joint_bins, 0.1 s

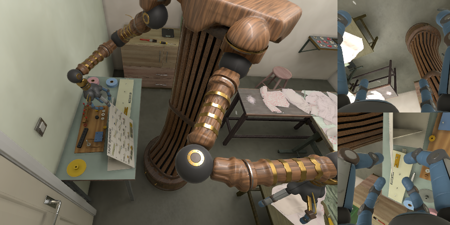R joints -86 -51 73 108 70 -102 104, 399 -390 309, -35 26 -90, 10 -94 -31, 62, tips 0 -41 179, 40 0 179, 0 40 179, -40 0 179. L joints 15 83 87 126 -86 -97 20, 218 690 602, 0 0 -100, 94 -34 0, 195, tips 0 110 179, 110 0 179, 0 -110 179, -110 0 179. Torso joints 756. Base. Camera 734 451 1339, -48 -38 -79, -71 70 10

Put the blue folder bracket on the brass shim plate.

129 129 126 128 127 129 128 79 128 130 128 126 128 128 128 126 128 130 128 128 128 128 128 128 128 128 128 255 128 128 128 128 128 128 128 128 128 128 128 128 128 128 128 128
